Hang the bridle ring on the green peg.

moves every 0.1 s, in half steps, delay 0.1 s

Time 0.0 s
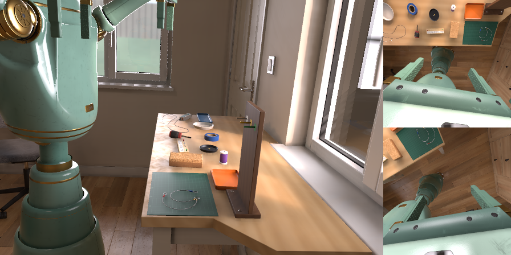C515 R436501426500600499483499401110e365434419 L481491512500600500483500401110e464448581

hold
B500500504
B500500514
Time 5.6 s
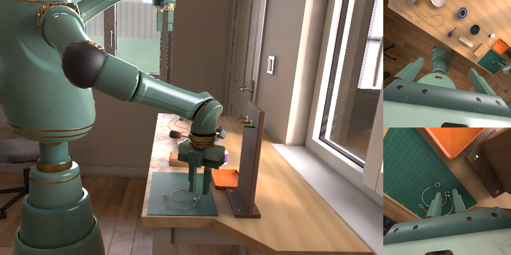C515 R510595437500600500590500456026e447513413 L476491568500600500537500407110e425448618

R496508495
R497510498
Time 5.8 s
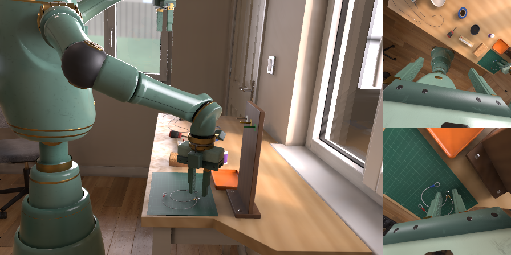C515 R509596437500600500590500457026e447513412 L475491568500600500537500407110e425448618

R498512499
R498510499
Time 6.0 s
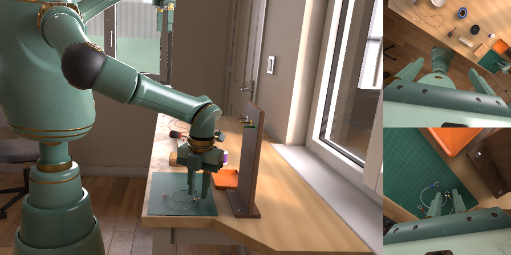C515 R509597437500600500590500456026e447514413 L475491568500600500537500407110e425448618

R500506500
R499506502
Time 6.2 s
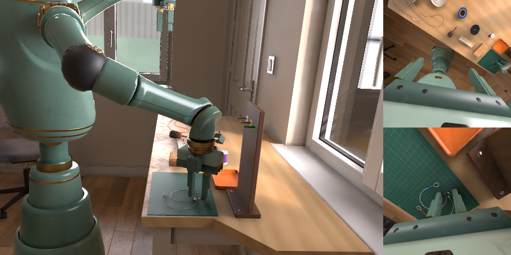C515 R509598436500600500590500456026e447515413 L476491568500600500537500407110e425448618

R499506502
R500506500
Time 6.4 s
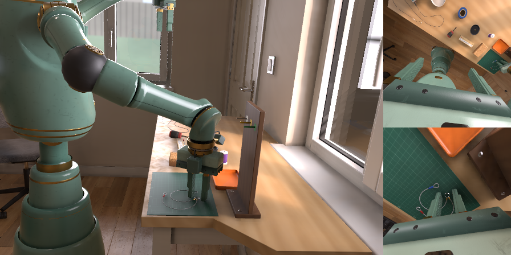C515 R509599437500600500590500456026e447516413 L475491569500600500537500407110e425448618

R500500500
hold
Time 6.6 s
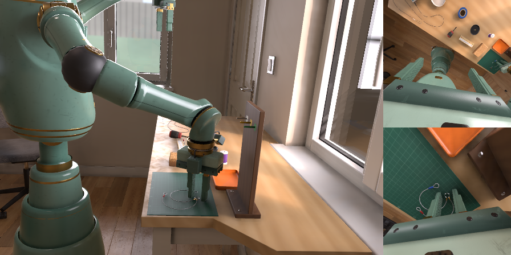C515 R509599437500600500590500456026e447516413 L475491569500600500537500407110e425448618

hold
hold
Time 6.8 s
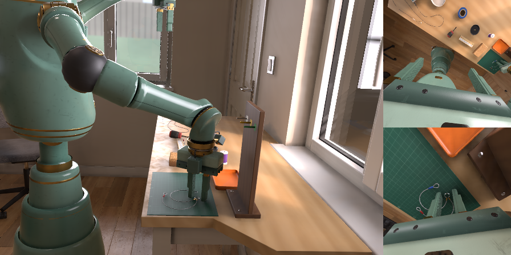C515 R509599437500600500590500456026e447516413 L475491569500600500537500407110e425448618

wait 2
R500500500501498498500
R500500500501498498483
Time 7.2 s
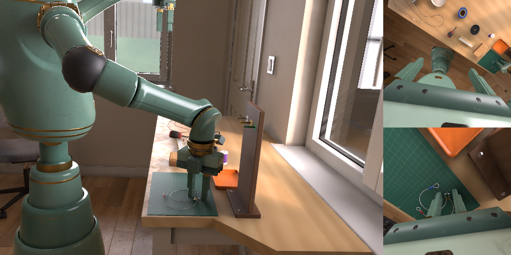C515 R509599437500600500590500457026e447516413 L475491569500600500537500407110e425448618

hold
hold
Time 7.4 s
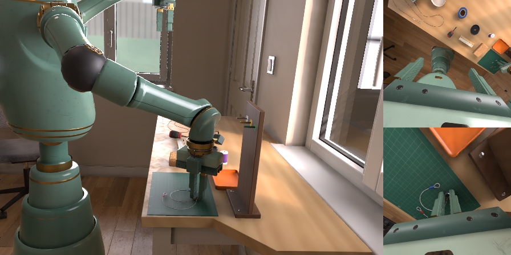C515 R509598437500600500590500457013e447515413 L475491569500600500537500407110e425448618

R500502500500500500495
hold
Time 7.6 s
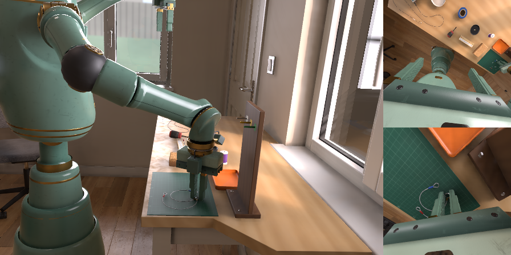C515 R509599437500600500590500457012e447515413 L475491568500600500537500407110e425448618

R499500502500500500504
hold
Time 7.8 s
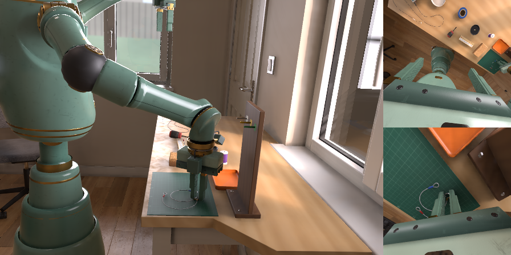C515 R509599437500600500590500457012e447515413 L475491569500600500537500407110e425448618

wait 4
R498502499
hold
hold
R496480499
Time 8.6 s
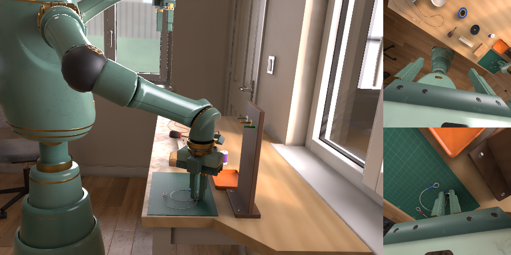C515 R509599437500600501590500457012e447515413 L475491569500600500537500407110e425448618

R496456499
R500428497500502497500
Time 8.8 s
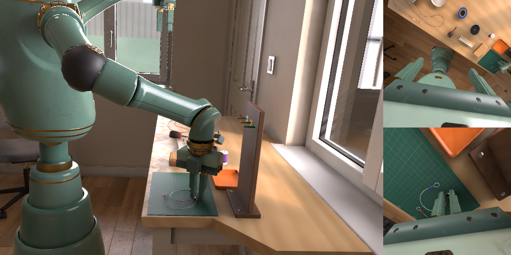C515 R509597437500600500590500457012e447514412 L476491569500600500537500407110e425448618

R501412496500508493500
R505414493504518481500
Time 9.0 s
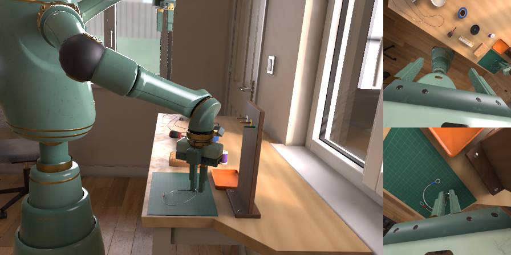C515 R509590436502600500590499457012e447508411 L476491568500600500537500407110e425448618

R507430490508528469500
R509446487511534461500
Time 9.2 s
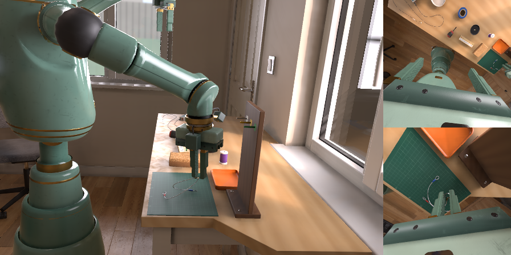C515 R510581436508600500587493451012e446494409 L476491568500600500537500407110e425448618

R510454485512534459500
R509458484515532459500
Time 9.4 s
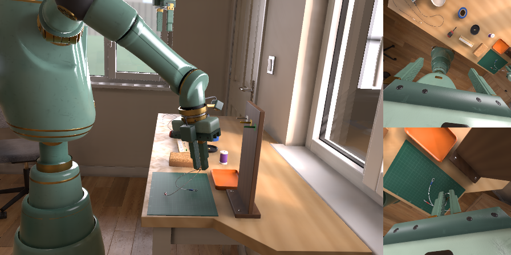C515 R511575434523597501579482441012e446478410 L475491568500600500537500407110e425448618

R509460484517532458500
R508460486519530460500
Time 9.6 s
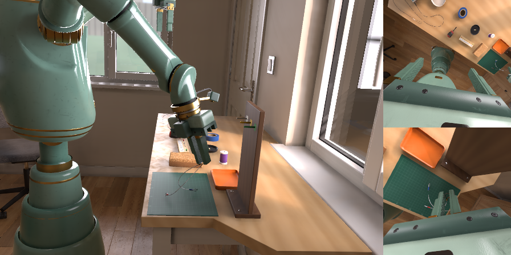C515 R512571433538592502567474431012e443470411 L476491569500600500537500407110e425448618

R509458487522528459500
R509458487525528459500
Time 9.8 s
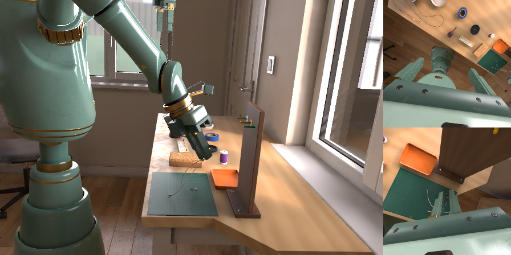C515 R513566431552585503555469422012e437469409 L476491569500600500537500407110e425448618

R509458487526526460500
R510456485526524460500
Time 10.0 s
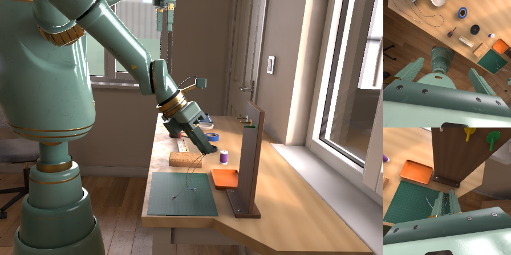C515 R514562429565576504541469414012e429472405 L475491568500600500537500407110e425448618

R510454485527522458500
R509454487530520458500
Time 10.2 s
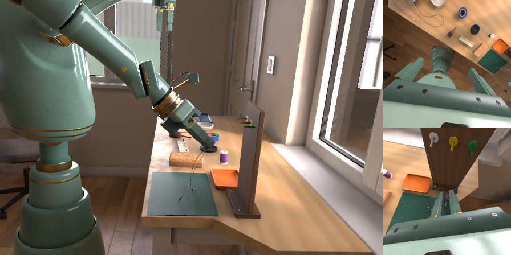C515 R515557427576565504529472408012e421478402 L475491568500600500537500407110e425448618

R509452484533518457500
R512454484533514457500
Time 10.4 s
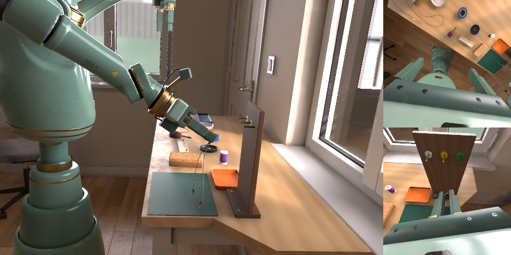C515 R516553426585552505518479404012e412486401 L475491569500600500537500407110e425448618

R517456483530512455500
R532464483524508453500
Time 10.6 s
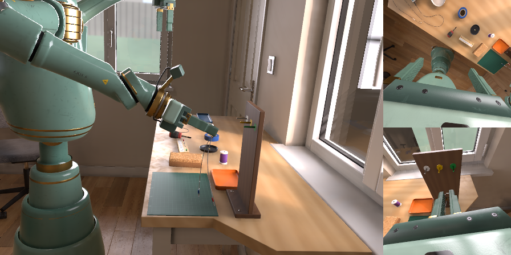C515 R517548424592538505510489401012e404497401 L475491568500600500537500407110e425448618

R542474486515504454500
R543484489508502461500
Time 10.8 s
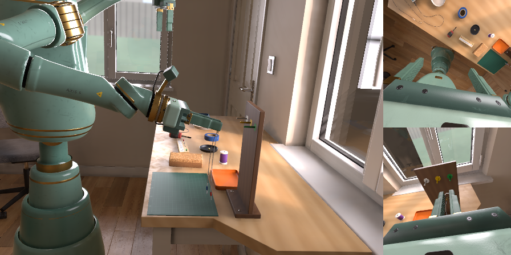C515 R520545422598521504505497400012e399513404 L475491568500600500537500407110e425448618

R535490493504500471500
R518494496502500484500
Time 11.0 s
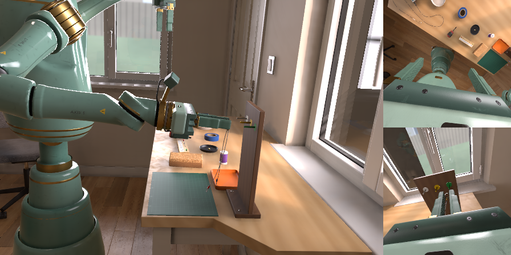C515 R525543421600507504504500400012e399530411 L475491568500600500537500407110e425448618

R505498496499500494500
hold
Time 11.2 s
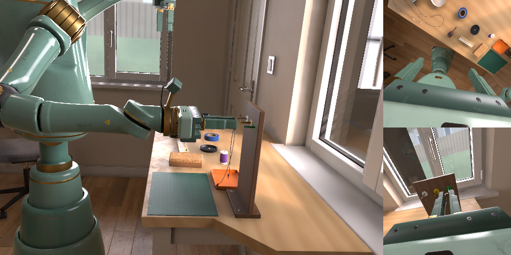C515 R527543421600500505505500400012e400538416 L476491569500600500537500407110e425448618

hold
hold
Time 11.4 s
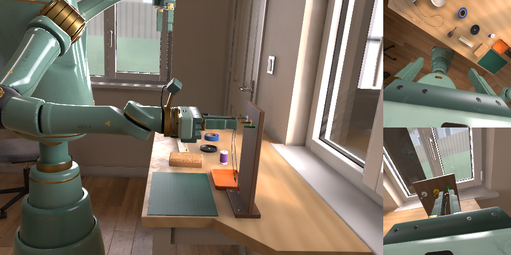C515 R527543421600500505505500400012e400539417 L475491569500600500537500407110e425448618

hold
R498496499
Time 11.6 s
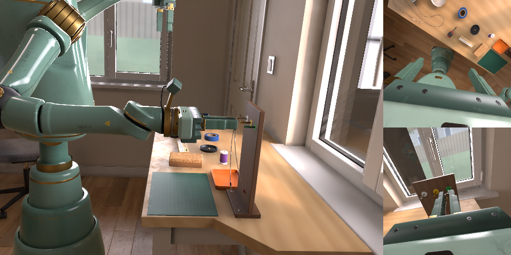C515 R527543421600500505505500400012e400539417 L475491568500600500537500407110e425448618

hold
hold
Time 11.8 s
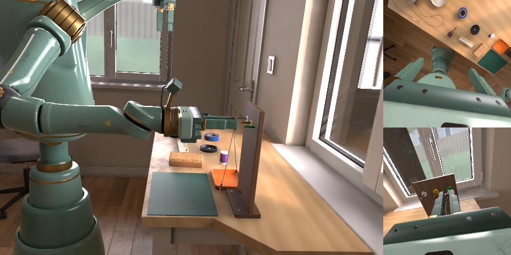C515 R527543421600500505505499400012e400538417 L475491569500600500537500407110e425448618

R500498500
hold
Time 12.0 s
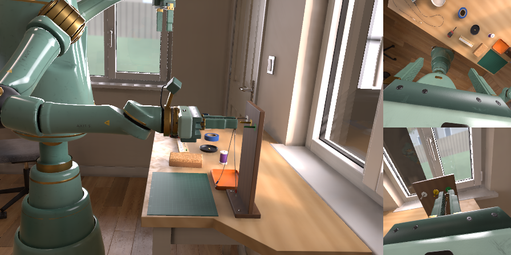C515 R527543421600500505505499400012e400538416 L475491568500600500537500407110e425448618

hold
hold
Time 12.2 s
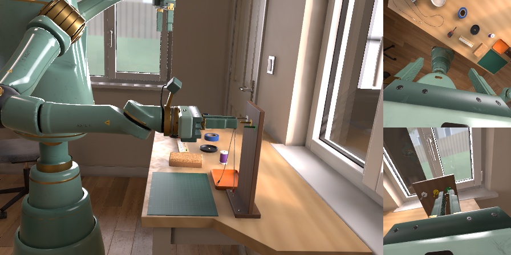C515 R527543421600500505505499400012e400538416 L475491568500600500537500407110e425448618

hold
hold
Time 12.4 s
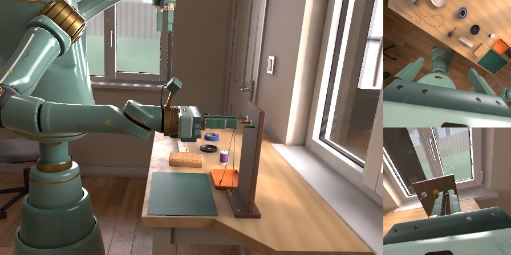C515 R527543421600500505505499400012e400538416 L475491568500600500537500407110e425448618

hold
hold
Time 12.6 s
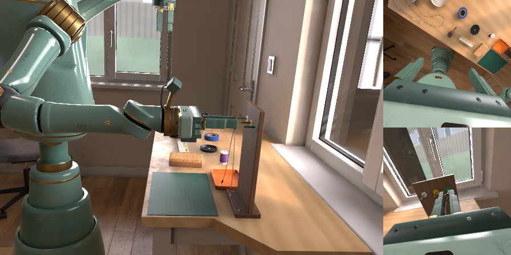C515 R527543421600500505505499400012e400538416 L475491568500600500537500407110e425448618

hold
hold
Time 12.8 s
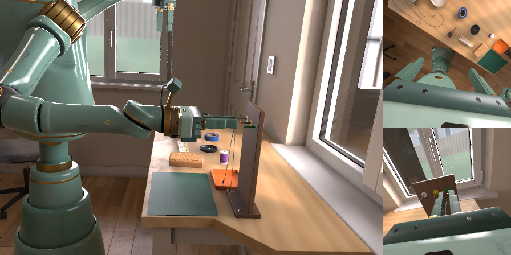C515 R527543421600500505505499400012e400538416 L475491568500600500537500407110e425448618

hold
hold
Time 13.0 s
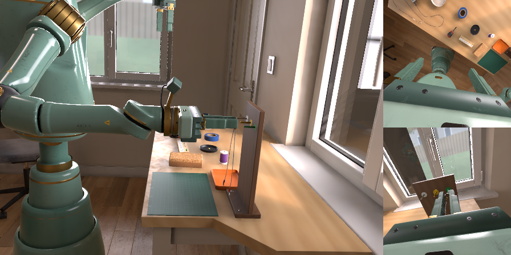C515 R527543421600500505505499400012e400538416 L475491568500600500537500407110e425448618

hold
hold
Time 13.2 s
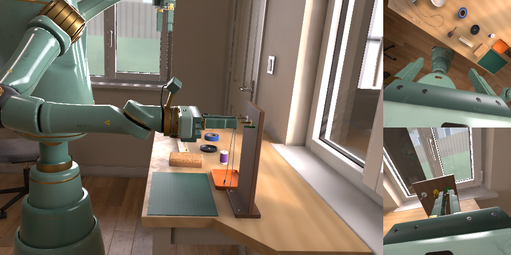C515 R527543421600500505505499400012e400538416 L475491568500600500537500407110e425448618

hold
hold
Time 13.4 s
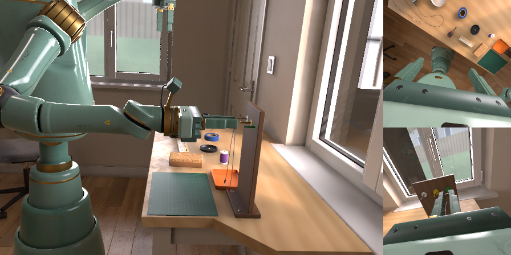C515 R527543421600500505505499400012e400538416 L475491568500600500537500407110e425448618

R502500501
R503500500
R506502499
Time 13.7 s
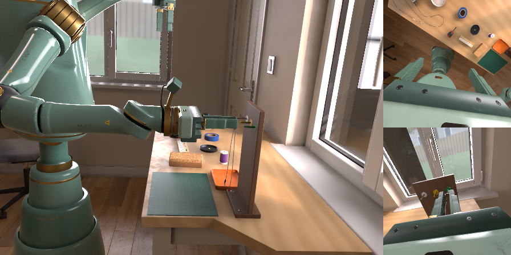C515 R527543421600500505505499400012e400538416 L475491568500600500537500407110e425448618

R507504500
R510504500
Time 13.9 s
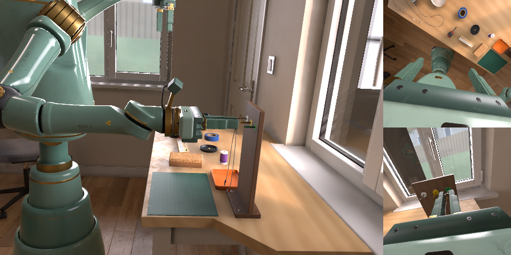C515 R528543421600500505505499400012e401539416 L475491568500600500537500407110e425448618

R510502500
R510502500
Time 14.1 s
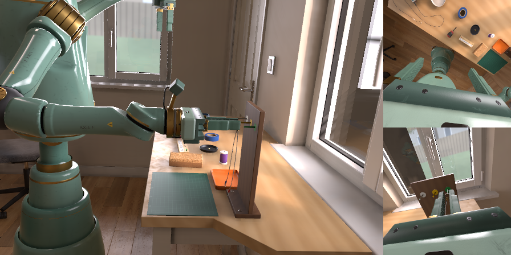C515 R529544421600500505505499400012e402539417 L475491568500600500537500407110e425448618

R510502500
R510502500
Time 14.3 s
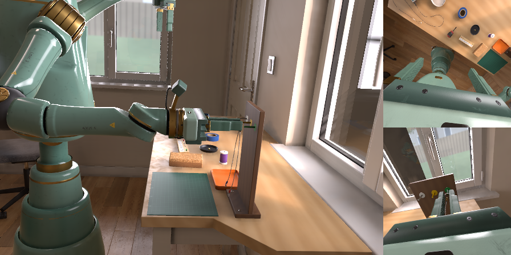C515 R530544420600500505505499400012e403539417 L475491568500600500537500407110e425448618

R510500500
R509500501
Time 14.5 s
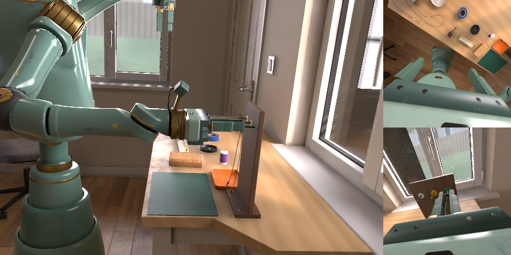C515 R531544420600500505505500400012e404540417 L475491568500600500537500407110e425448618

R509498501
R510498500
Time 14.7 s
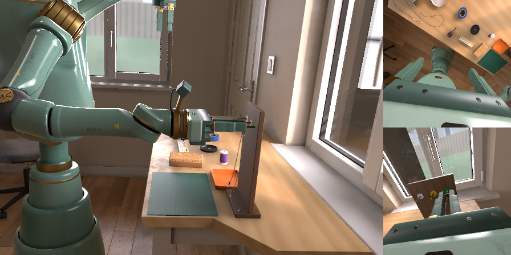C515 R533544421600500505505499400012e406540417 L475491568500600500537500407110e425448618

R512500501
R512500501
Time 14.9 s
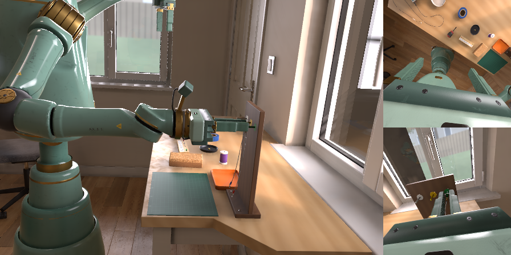C515 R534544421600500505505499400012e407540417 L475491568500600500537500407110e425448618

R510500500
R509500501
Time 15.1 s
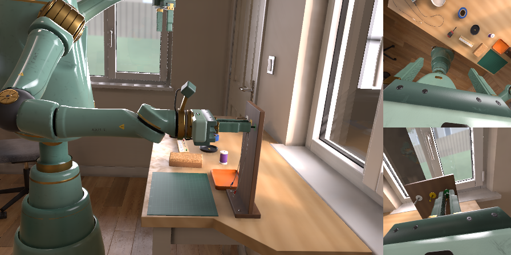C515 R535545421600500505505500400012e408540417 L475491568500600500537500407110e425448618

R507502500
R506502499
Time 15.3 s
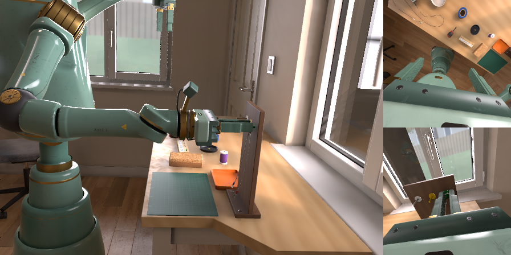C515 R536545421600500505505499400012e409540417 L475491568500600500537500407110e425448618

hold
hold
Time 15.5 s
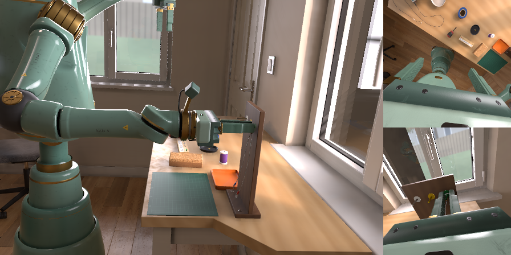C515 R537545421600500505505499400012e410540417 L475491568500600500537500407110e425448618

hold
hold
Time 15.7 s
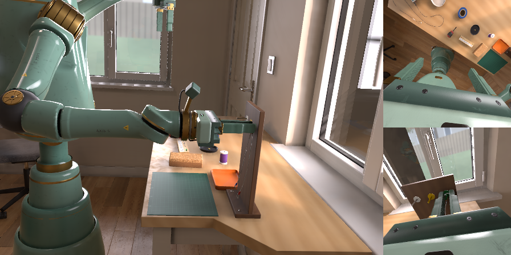C515 R537545421600500505505499400012e410540417 L475491568500600500537500407110e425448618

hold
hold
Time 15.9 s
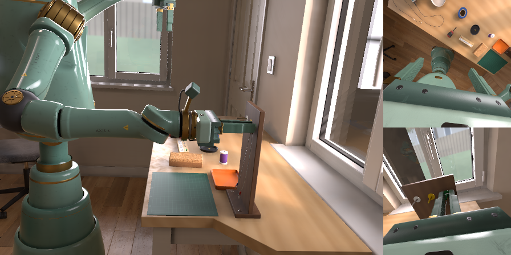C515 R537545421600500505505499400012e410540417 L475491568500600500537500407110e425448618

hold
hold
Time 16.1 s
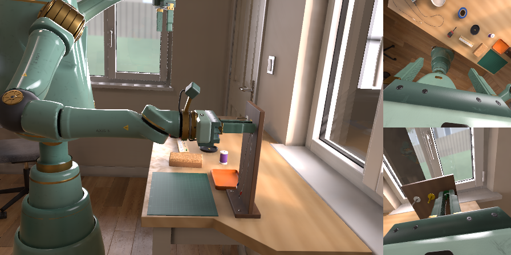C515 R537545421600500505505499400012e410540417 L475491568500600500537500407110e425448618

hold
hold
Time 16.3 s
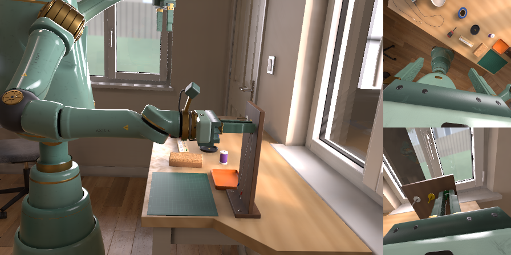C515 R537545421600500505505499400012e410540417 L475491568500600500537500407110e425448618

hold
hold
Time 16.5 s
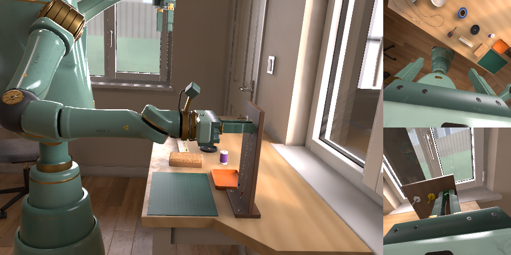C515 R537545421600500505505499400012e410540417 L475491568500600500537500407110e425448618

hold
hold
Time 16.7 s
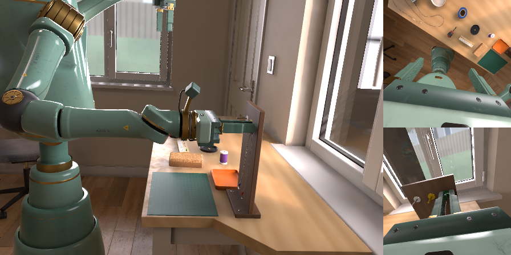C515 R537545421600500505505499400012e410540417 L475491568500600500537500407110e425448618

hold
hold
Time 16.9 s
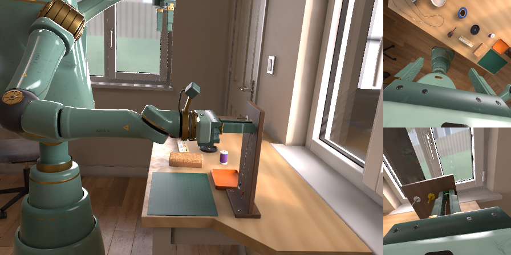C515 R537545421600500505505499400012e410540417 L475491568500600500537500407110e425448618

hold
R499498502500500500514
